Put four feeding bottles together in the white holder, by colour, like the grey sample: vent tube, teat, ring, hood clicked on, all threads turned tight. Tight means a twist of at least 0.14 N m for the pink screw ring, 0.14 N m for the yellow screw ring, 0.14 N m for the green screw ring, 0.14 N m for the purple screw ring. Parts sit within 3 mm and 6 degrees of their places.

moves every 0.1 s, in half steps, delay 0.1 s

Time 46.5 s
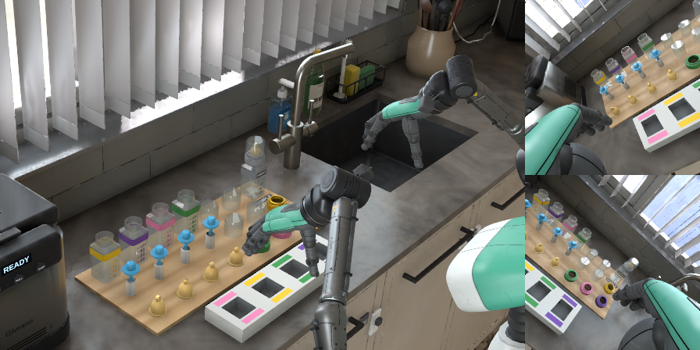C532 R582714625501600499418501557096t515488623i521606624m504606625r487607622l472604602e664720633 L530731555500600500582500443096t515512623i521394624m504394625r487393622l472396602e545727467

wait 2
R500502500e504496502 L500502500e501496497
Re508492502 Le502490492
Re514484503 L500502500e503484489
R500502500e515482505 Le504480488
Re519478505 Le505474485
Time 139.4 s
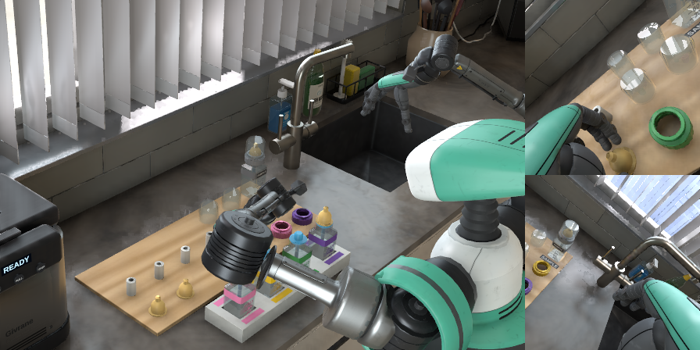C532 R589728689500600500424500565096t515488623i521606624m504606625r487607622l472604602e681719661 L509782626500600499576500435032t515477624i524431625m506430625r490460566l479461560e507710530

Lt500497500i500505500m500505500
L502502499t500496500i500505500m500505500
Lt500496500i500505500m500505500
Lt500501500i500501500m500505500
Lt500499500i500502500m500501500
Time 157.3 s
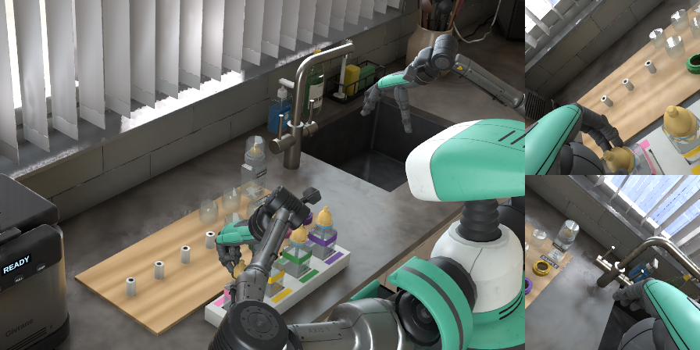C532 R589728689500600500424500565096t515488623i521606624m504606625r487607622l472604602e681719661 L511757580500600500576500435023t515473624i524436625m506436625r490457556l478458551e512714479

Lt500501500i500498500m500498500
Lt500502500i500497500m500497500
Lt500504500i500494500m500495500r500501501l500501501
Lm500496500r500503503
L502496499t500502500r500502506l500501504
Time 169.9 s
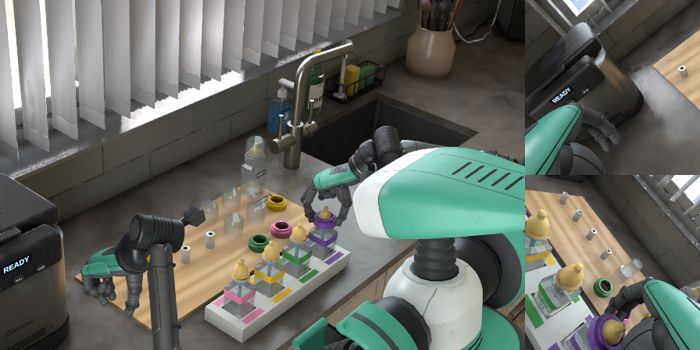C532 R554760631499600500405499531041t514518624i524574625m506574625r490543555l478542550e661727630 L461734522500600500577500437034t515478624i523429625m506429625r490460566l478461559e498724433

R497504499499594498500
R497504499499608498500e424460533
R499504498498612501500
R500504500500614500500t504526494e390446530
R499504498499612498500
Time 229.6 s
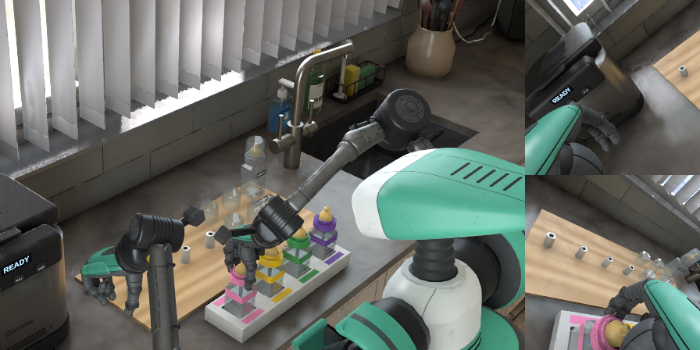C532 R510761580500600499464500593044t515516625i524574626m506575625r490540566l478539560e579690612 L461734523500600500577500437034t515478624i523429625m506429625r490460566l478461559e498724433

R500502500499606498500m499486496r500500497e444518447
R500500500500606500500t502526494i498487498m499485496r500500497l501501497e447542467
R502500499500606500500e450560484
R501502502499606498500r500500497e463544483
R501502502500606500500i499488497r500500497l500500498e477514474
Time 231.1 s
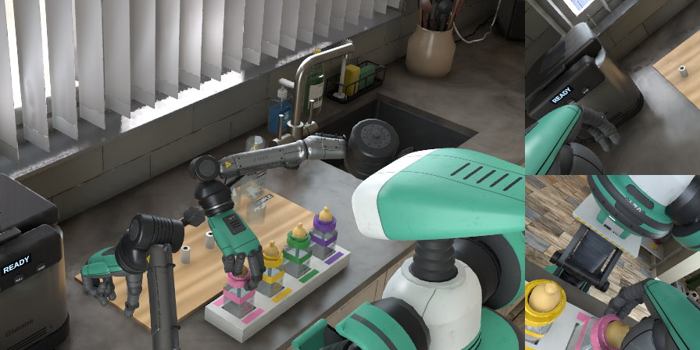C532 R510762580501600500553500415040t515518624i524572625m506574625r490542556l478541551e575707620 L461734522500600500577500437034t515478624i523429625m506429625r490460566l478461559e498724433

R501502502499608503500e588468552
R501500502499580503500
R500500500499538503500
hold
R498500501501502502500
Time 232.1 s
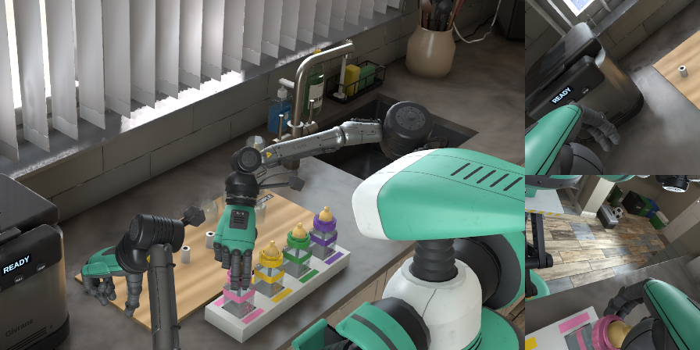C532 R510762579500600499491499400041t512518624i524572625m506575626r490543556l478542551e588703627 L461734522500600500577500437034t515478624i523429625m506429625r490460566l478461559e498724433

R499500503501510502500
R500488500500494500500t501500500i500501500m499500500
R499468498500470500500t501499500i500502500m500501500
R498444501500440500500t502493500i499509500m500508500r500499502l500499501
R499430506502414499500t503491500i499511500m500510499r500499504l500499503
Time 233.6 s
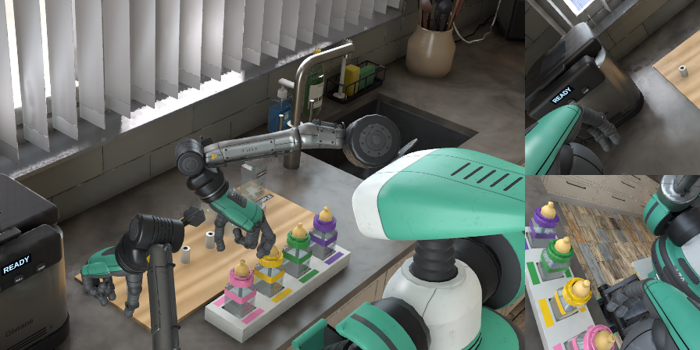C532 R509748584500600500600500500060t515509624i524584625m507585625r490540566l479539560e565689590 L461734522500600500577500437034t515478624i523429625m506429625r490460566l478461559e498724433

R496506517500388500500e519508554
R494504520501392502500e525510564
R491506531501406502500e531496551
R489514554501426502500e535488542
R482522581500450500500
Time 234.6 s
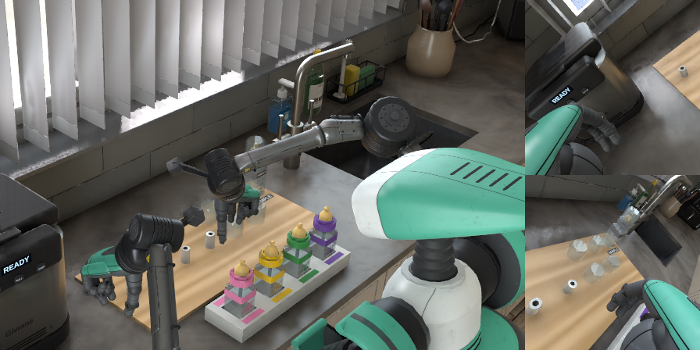C532 R502757615500600499529500596060t515509624i524584625m507585625r490540566l479539560e576693611 L460734523500600500577500437034t515478624i523429625m506429625r490460566l478461559e498724433

R477532611501478502500
R475532612501478502500
R476532613501476502500
R477532611501476502500
R478532610501478502500
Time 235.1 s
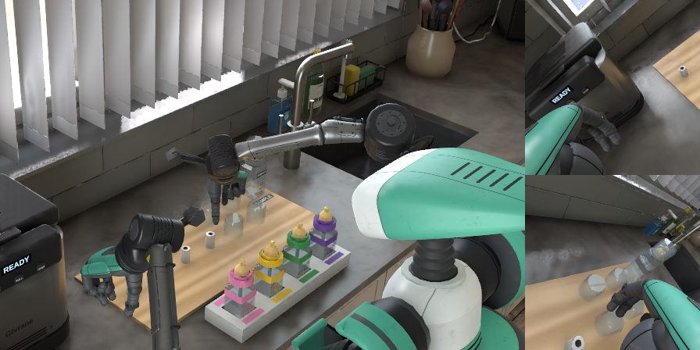C532 R496765643500600500508500600060t515509624i524584625m507585625r490540566l479539560e578701619 L461734523500600500577500437034t515478624i523429625m506429625r490460566l478461559e498724433

R478528598501482502500
R483522576501486502500
R490514548501490502500
R495506522
R499500506
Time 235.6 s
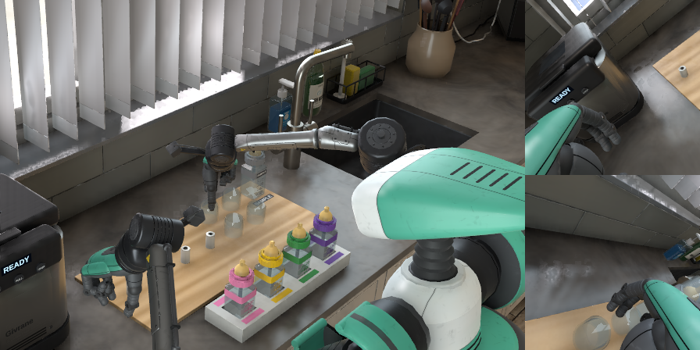C532 R491772665501600500492500600060t515509624i524584625m507585625r490540566l479539560e576710622 L460734523500600500577500437034t515478624i523429625m506429625r490460566l478461559e498724433

hold
hold
R500516500
R498534501t500503500i500497500m500497500
R498542501t500505500i500495500m500495500
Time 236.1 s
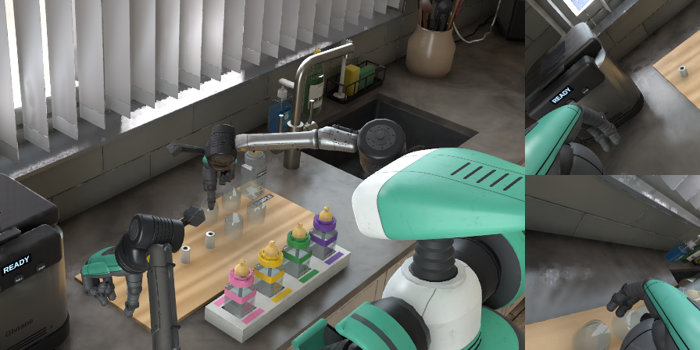C532 R491773666500600500492500600060t515509624i524584625m507585625r490540566l479539560e576711622 L461734522500600500577500437034t515478624i523429625m506429625r490460566l478461559e498724433

R497536499i500495500m500495500
R501524497t500505500i500495500m500495500
R502512499t500504500i500495500m500495500
Rt500504500i500495500m500495500
Rt500504500i500495500m500495500
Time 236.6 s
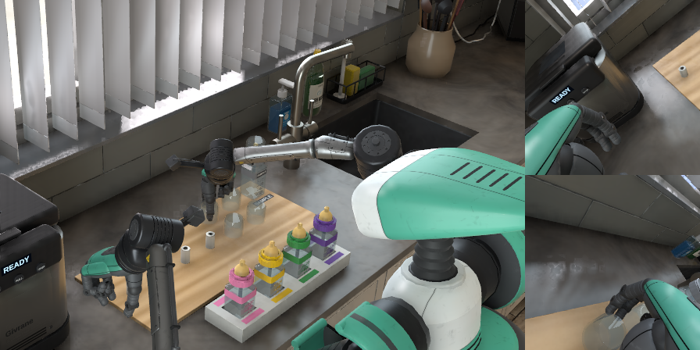C532 R491781666500600500492500600047t515515624i524577625m506578625r490540566l479539560e575714623 L461734523500600500577500437034t515478624i523429625m506429625r490460566l478461559e498724433

R500500500t500499500i501500500m500495500
Ri500501500m500498500
Rt501514498i499494499m500495498r500500499l500500499
Rt502529493i498486497m499489496r500500497l500500497
R500496500t504539488i498482496m499484494
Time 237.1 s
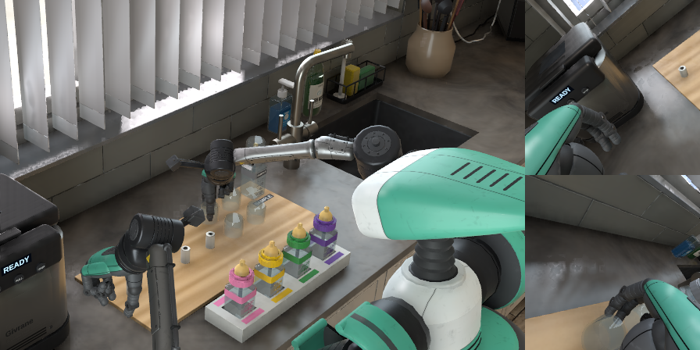C532 R491781666500600500492500600041t515517624i524574625m506573625r490540566l479539559e575715623 L461734523500600500577500437034t515478624i523429625m506429625r490460566l478461559e498724433

R500478500t503536489i498482496r500500497
R501454497t503535489i498480495m500481494r500500497l501501497
R506428482500496500500r500500497
R509414461500492500500r500500497
R516424431500482500500t503535488m499483494r500500497l500500498
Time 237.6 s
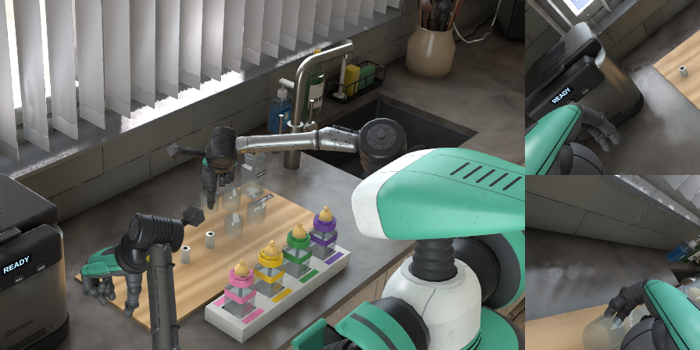C532 R491770664500600500490500599036t515521624i523572625m506571625r490540561l479540555e577710623 L460734523500600500577500437034t515478624i523429625m506429625r490460566l478461559e498724433

R521446407500474500500
R524462394500472500500r500501497l500500498
R525466391499472498500
R526468390499470498500
R525468388499470498500r499501499l500501499e531462493
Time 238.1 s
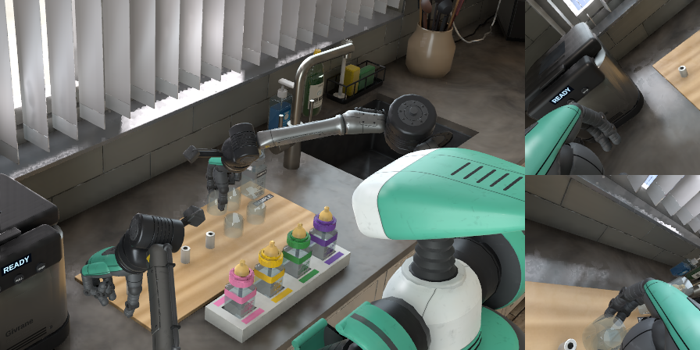C532 R497758639500600501468499595036t515521624i523572625m506571625r491541557l479540552e589697625 L461734523500600500577500437034t515478624i523429625m506429625r490460566l478461559e498724433

R525468388499472498500
R523468389497472499500
R523468389497470499500t502535488r500502499l500501499
R523468389499470498500
R525468388499470498500
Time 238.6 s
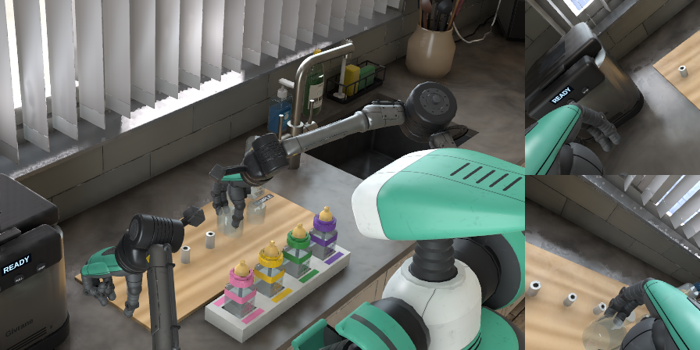C532 R503749610499600500445499583036t515521624i523572625m506571625r490542556l478542551e596689623 L461734523500600500577500437034t515478624i523429625m506429625r490460566l478461559e498724433

R523466389499472498500
R525468391499472498500e501474478
R523472399500474500500e500474477
R515490425498480501500e498484485
R509508454497488499500
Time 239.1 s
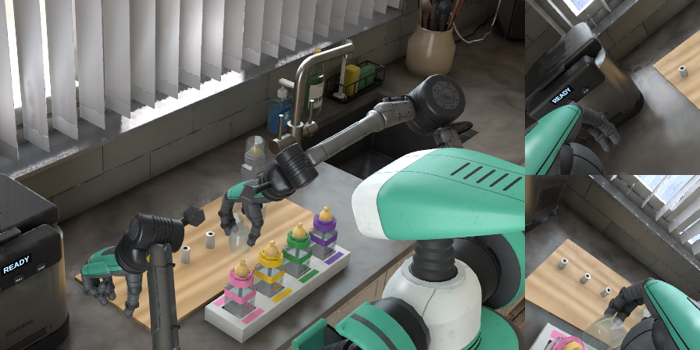C532 R509742583499600501426499568036t514521624i523572625m506571625r490543556l478542551e596683618 L461734522500600500577500437034t515478624i523429625m506429625r490460566l478461559e498724433

R503510482
R501504497499498498500
R500500500
hold
R502502499
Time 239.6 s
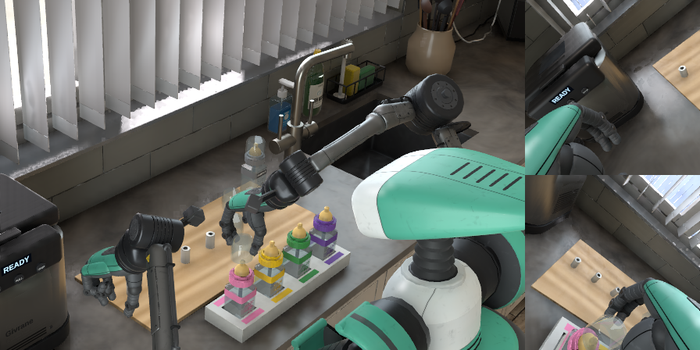C532 R510743580500600500424500565036t514521624i523572625m506571625r490543556l478542551e595682617 L461734523500600500577500437034t515478624i523429625m506429625r490460566l478461559e498724433

R503514501
R502528503
R502538503
R501540502
R500534500
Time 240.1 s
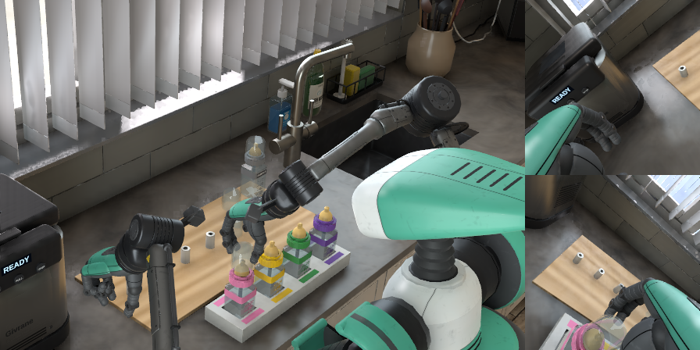C532 R511749580500600500424500565036t514521624i523572625m506571625r490543556l478542551e595684618 L461734523500600500577500437034t515478624i523429625m506429625r490460566l478461559e498724433

R502528499
R502524499
R502530499500500500500
R500538500
R500534500
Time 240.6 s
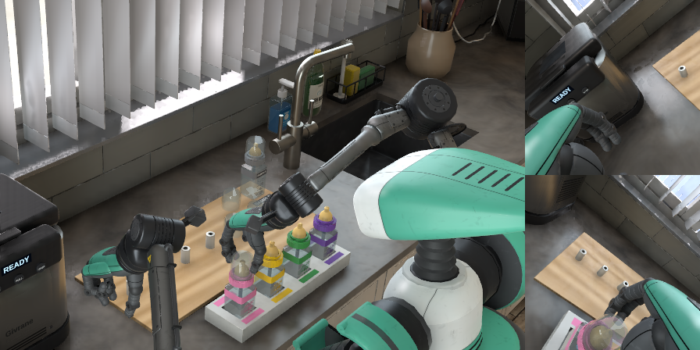C532 R510754580499600500424499565038t513519624i523572625m506572625r490543556l478542551e593685618 L461734522500600500577500437034t515478624i523429625m506429625r490460566l478461559e498724433

R502520499
R502506499t504529492i499486497m500487496
R500500500t501510498i500495499m500495499
R502498499t500499500i499500500m500499500
R502498499t500499500i500501500m500501500
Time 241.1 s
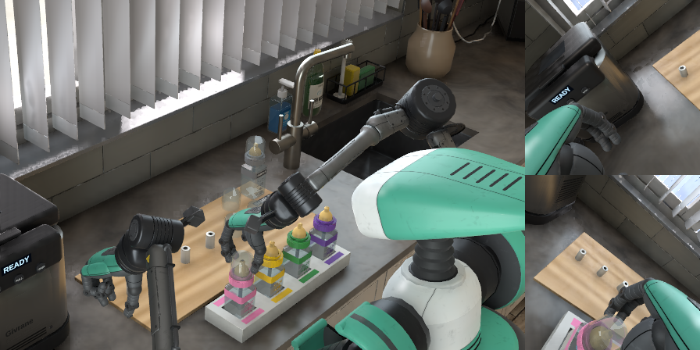C532 R510754580499600500424499565040t513517624i524572625m506572624r490543556l478542551e593685618 L460734523500600500577500437034t515478624i523429625m506429625r490460566l478461559e498724433

R502496499t500499500i500502500m500502500
Rt500499500i500502500m500502500
Rt500496500i500506500m500506500r500499501l500499501
Rt501495500i500508500m500508500r500499502
Rt502497500i500506500r500498506l501498505
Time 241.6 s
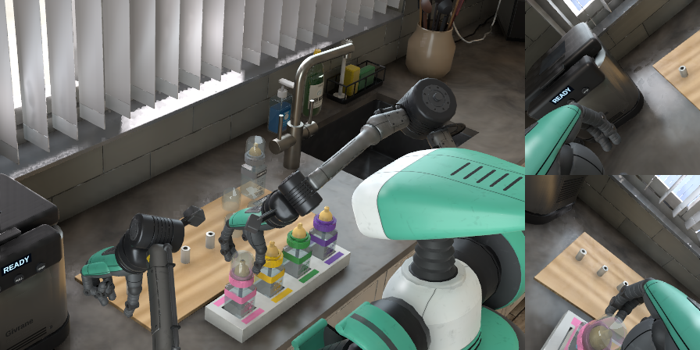C532 R510753580500600500424500565049t513513624i523577625m506577625r490542556l478541551e593685618 L461734522500600500577500437034t515478624i523429625m506429625r490460566l478461559e498724433

R500496500i500502500m501503500r500499504l500499503
R502480499t501498500i500503500m501503500l501499506
R502460503r500498503e516486495
R500442523r500498504l501499504e527486502
R498440546l500500502
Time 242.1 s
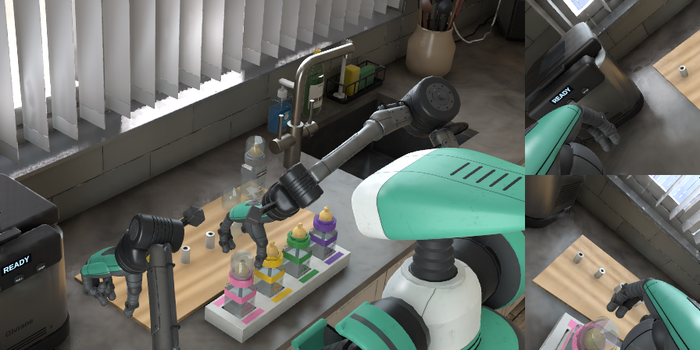C532 R511748580500600500424500565059t515510624i523584625m506583625r490540562l479540558e594684618 L461734523500600500577500437034t515478624i523429625m506429625r490460566l478461559e498724433

R495474576r500500502l500500501
R494518597r500501501
R493542607r500501501
R493544607r500501501
R495544606
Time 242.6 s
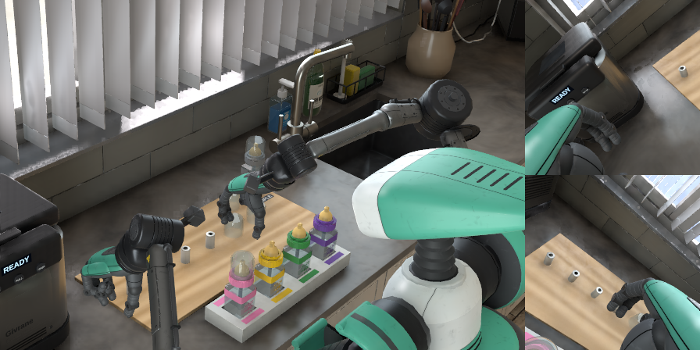C532 R509748602500600500424500565060t515509624i523584625m507584625r490540565l479539559e603689626 L461734523500600500577500437034t515478624i523429625m506429625r490460566l478461559e498724433

R495542606e526534526
R494542605e524532523
R494542605e517532520
R494544605
R495544606
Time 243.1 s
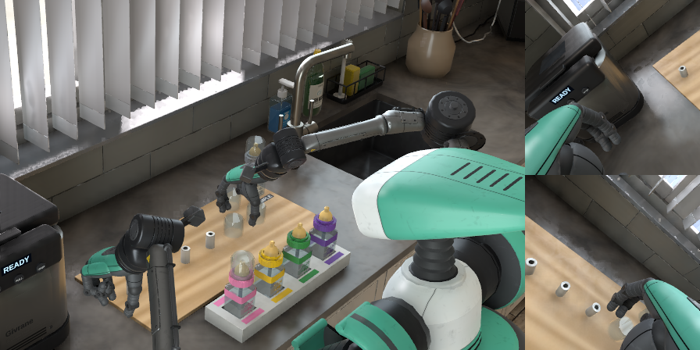C532 R507759630500600500424500565060t515509624i523584625m507584625r490540566l479539559e609698633 L461734523500600500577500437034t515478624i523429625m506429625r490460566l478461559e498724433

R496542604
R495540595
R496538566
R497534537
R499520514
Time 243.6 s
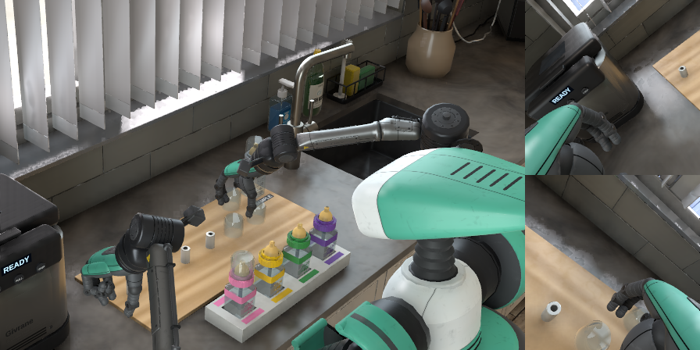C532 R506770652500600499424500565060t515509624i523584625m507584625r490540566l479539559e610707636 L461734523500600500577500437034t515478624i523429625m506429625r490460566l478461559e498724433

hold
hold
hold
R499518498
R499534498t500503500i500497500m500498500
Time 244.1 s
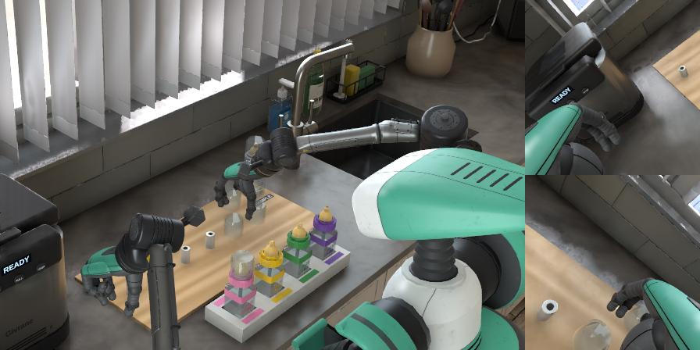C532 R506772653500600500424500565060t515509624i523584625m507584625r490540566l479539559e609708637 L461734523500600500577500437034t515478624i523429625m506429625r490460566l478461559e498724433

R499544498t500506500i500495500m500496500
R499538498i500495500
R500526500t500505500i500495500m500496500
R500512500t500504500i500495500m500496500
Rt500504500i500495500m500496500
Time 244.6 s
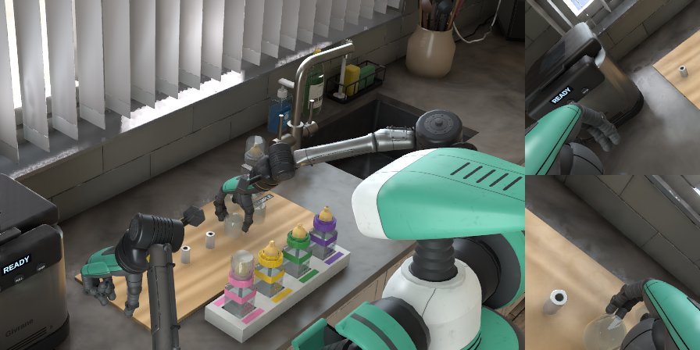C532 R506781653500600500424500565049t515515624i523578625m506579625r490540566l479539559e608711638 L461734523500600500577500437034t515478624i523429625m506429625r490460566l478461559e498724433

Rt500504500i500496500m500496500
Rt500499500i500501500m500496500
Ri500501500m500496500
Rt501507499i500497500m500498500
Rt502523496i499489499m500493498r500500498l500500498
R502496499t503536490i499483497m499487496r500500497
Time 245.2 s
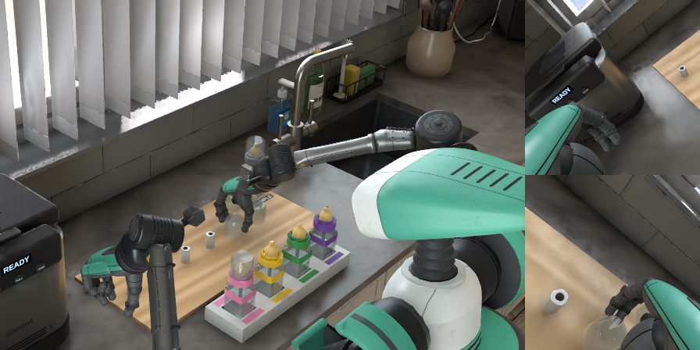C532 R506781653500600500424500565044t515516624i524576625m506574625r490540566l479539559e608711638 L461734523500600500577500437034t515478624i523429625m506429625r490460566l478461559e498724433

R502480499t503536489i498482496m499484495l501500497e502486496
R503460493t503536488i498480495m499481494r500500497
R511442468i498479494m500480493r500500497l501501498
R520432441l500500498
R527432422i498481495m499482494r500500497l500500498
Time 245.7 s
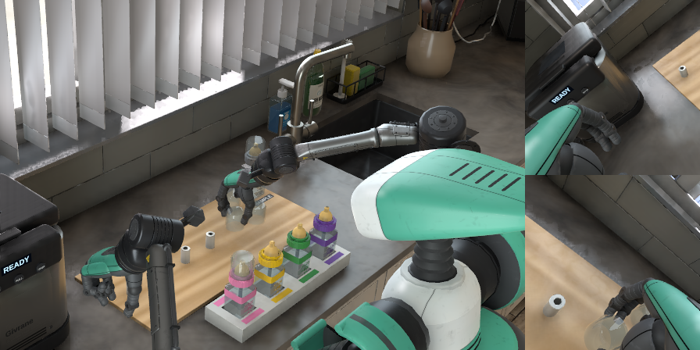C532 R507774651499600500424500565036t514522624i524573625m506573625r491540562l479540556e610708637 L460734523500600500577500437034t515478624i523429625m506429625r490460566l478461559e497725433

R531438413
R531440408t505535487m499483494r500501497l500501498
R531442408e514462484
R531440408
R531442406r499501498l500501498
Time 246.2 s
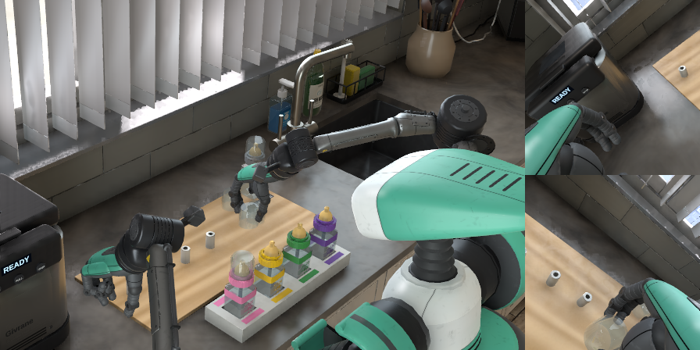C532 R514758629499600500424499565036t515522624i524572625m506573625r491541558l479540553e616700634 L461734523500600500577500437034t515478624i523429625m506429625r490460566l478461559e497725433

R531442406
R531442408
R531446408e499458475
R529456414t504535488r500502500
R521486438
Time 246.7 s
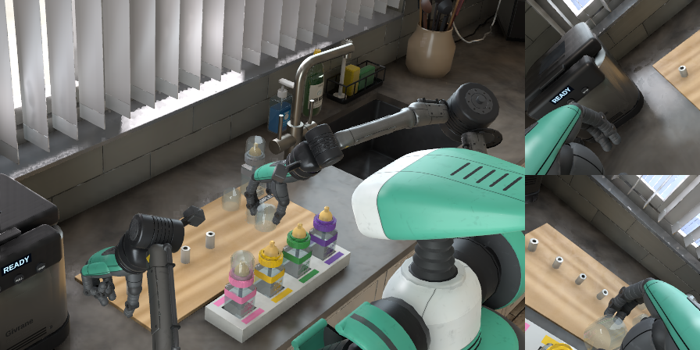C532 R522743606499600500424499565036t515522624i524572625m507573625r490542556l478541551e618690629 L461734523500600500577500437034t515478624i523429625m506429625r490460566l478461559e498724433

R511516468
R503522489
hold
hold
hold
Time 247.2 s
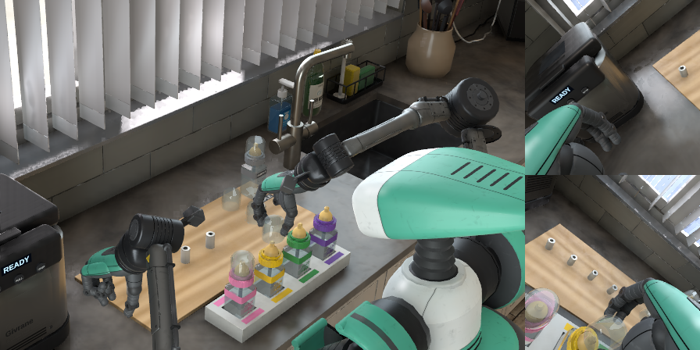C532 R525743597500600500424500565036t515522624i524572625m507573625r490543556l478541551e616688628 L460734523500600500577500437034t515478624i523429625m506429625r490460566l478461559e498724433

R501512497
R501528497
R501540497
R502542499
R502534499
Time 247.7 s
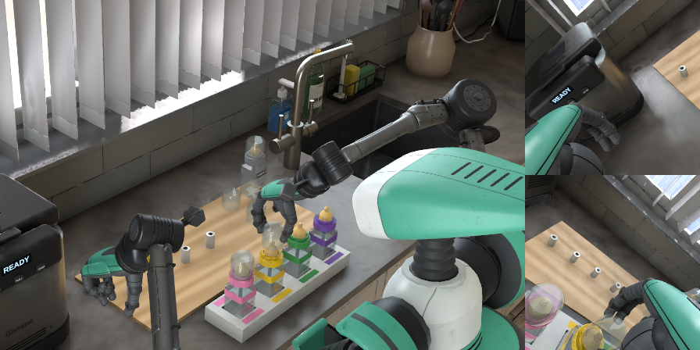C532 R525748596500600500424500565036t515522624i524572625m507573625r490543556l478541551e615689628 L461734522500600500577500437034t515478624i523429625m506429625r490460566l478461559e498724433

R500528500
R500524500e494500499
R502530499
R501538502
R501542502
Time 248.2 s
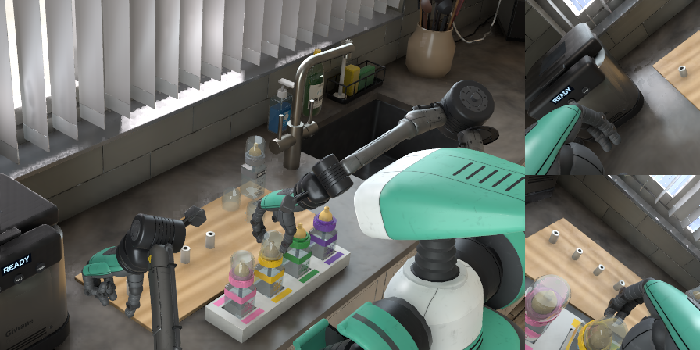C532 R525753596498600501424498565037t515520624i524572625m506572624r490543556l478541551e614689629 L461734522500600500577500437034t515478624i523429625m506429625r490460566l478461559e498724433

R501526502
R501490502t501529492i498487497m499487496
R504482500t500510498i499496499m500495499
R502482499t499499500i500501500m501500500
R502490499t500499500i500501500m501500500
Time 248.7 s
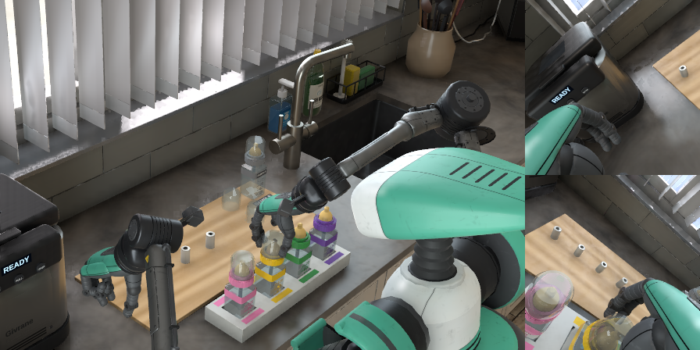C532 R525755596500600500424500565039t516519624i524571625m506574625r490543556l478541551e613690629 L460734523500600500577500437034t515478624i523429625m506429625r490460566l478461559e498724433

R500494500t500499500i500502500m500501500
Rt500499500i500502500m500502500
Rt500495500i500506500m500506500r500499501l500499501
Rt499493499i500508500m500509500r500500503l501498503
Rt499496499m500506500r500499504l500498505
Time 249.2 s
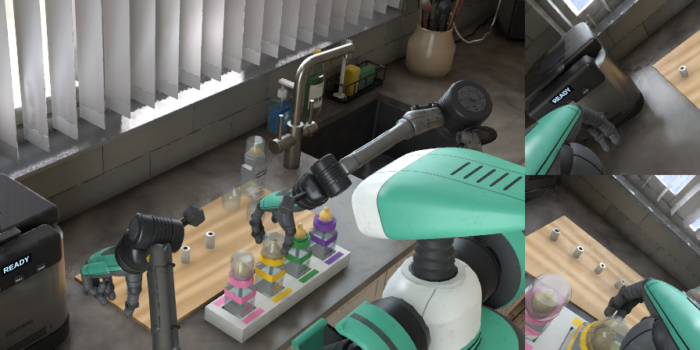C532 R525753596500600500424500565049t516514625i524576625m506578625r490543557l478541552e614690629 L461734523500600500577500437034t515478624i523429625m506429625r490460566l478461559e498724433

Rt500499500i500503500m500502500r500499503l500499503
R500496500t500499500i500503500m500501500r500497504l500500502
R500480500i500503500r500498504l501500502
R499460503r500499505
R499442517500504500500
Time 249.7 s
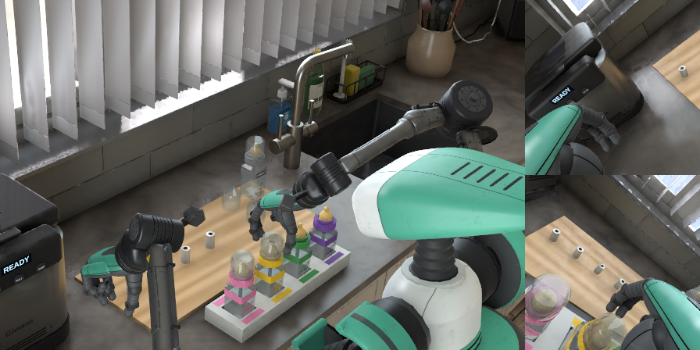C532 R525752596500600500424500565058t515510624i524583625m506583625r490540562l478539556e614689629 L461734523500600500577500437034t515478624i523429625m506429625r490460566l478461559e498724433

R498440539500512500500l500500502
R495472569500522500500r500500501e516498499
R491514592500530500500l500500502
R490538605500532500500
R491544607502534499500
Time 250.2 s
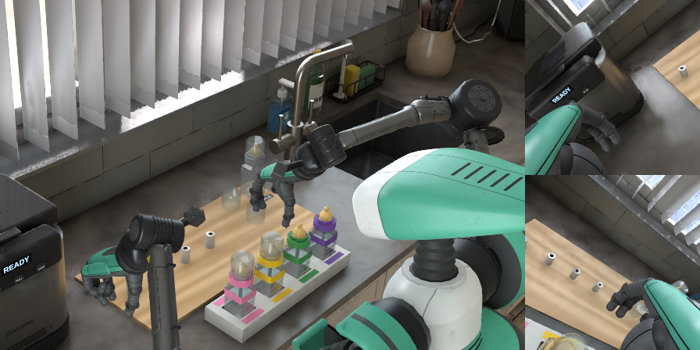C532 R524744609500600500433500575059t515510624i524584625m506584625r490540566l479539559e618689629 L461734522500600500577500437034t515478624i523429625m506429625r490460566l478461559e498724433

R491546607502534499500
R491544604501534502500
R491544604501532502500
R491544604500532500500e478516506
R490544605502534499500
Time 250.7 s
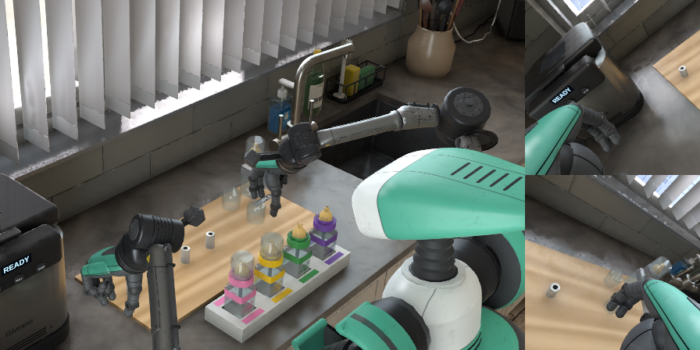C532 R521755637500600500458500591059t515510624i524584625m506584625r490540566l479539559e615696633 L461734522500600500577500437034t515478624i523429625m506429625r490460566l478461559e498724433

R488544603503534501500
R490544602503532501500
R492542594501530502500
R494540567501522502500
R494536536501512502500
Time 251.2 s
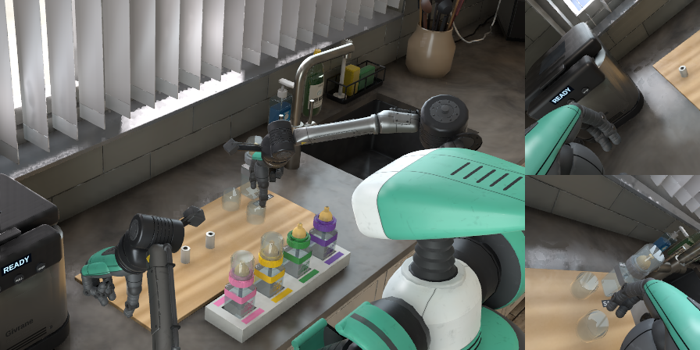C532 R519767663501600500486501599059t515510624i524584625m506584625r490540566l479539559e607701634 L461734523500600500577500437034t515478624i523429625m506429625r490460566l478461559e498724433

R497520514
hold
hold
hold
R500518500
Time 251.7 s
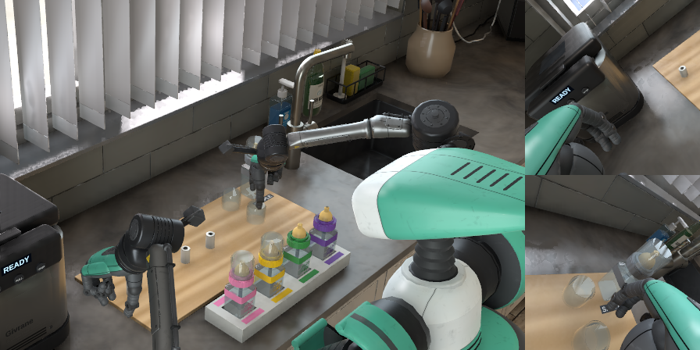C532 R518771668500600500491500600059t515510624i524584625m506584625r490540566l479539559e604704634 L461734522500600500577500437034t515478624i523429625m506429625r490460566l478461559e498724433

R500536500t500504500i500497500m500498500e494526509
R500546500t500506500i500494500m500495500e495532510
R500540500
R500524500t500505500i500495500m500495500
R502512499t500504500i500495500m500496500
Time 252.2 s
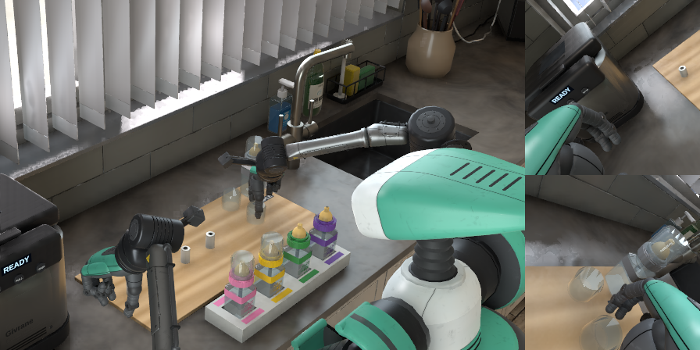C532 R518779668500600500491500600050t515514624i524579625m506580625r490540566l479539559e603709636 L460734523500600500577500437034t515478624i523429625m506429625r490460566l478461559e498724433

Ri500495500m500496500
Rt500504500i500495500m500496500
R500500500t500499500i499501500m500496500
Rm500496500
Rt501513498i499494499m500496499r500500499l500500499
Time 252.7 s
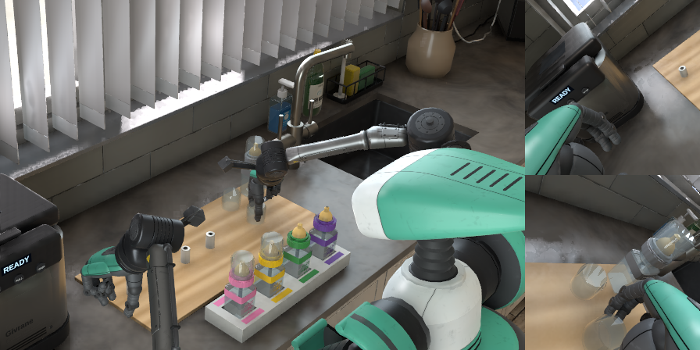C532 R518781668500600500491500600043t515516624i524575625m506575625r490540566l479539559e603709636 L461734523500600500577500437034t515478624i523429625m506429625r490460566l478461559e498724433

Rt502528494i499486498m500490497r500500497l500500497
R500498500t503539488i499481495m499485494l501500497
R501480497t503535489i498482496r500500497
R505460492t503535488i498480495m499482494r500500497l501501498
R512440469500490500500i498480495l501501498
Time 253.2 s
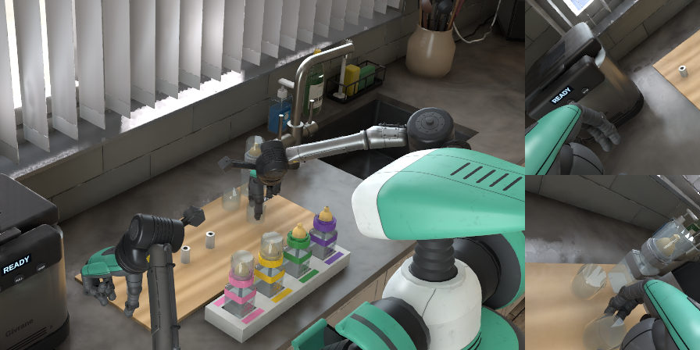C532 R518780668500600500491500600037t515521624i524573625m506573624r490540563l479539557e603709636 L461734523500600500577500437034t515478624i523429625m506429625r490460566l478461559e498724433

R522432444500476500500r500500497l500500498
R531432425500468500500r500500497l500500498
R535436415500464500500
R536438410499462498500r500501497l500501498
R535440408499462498500
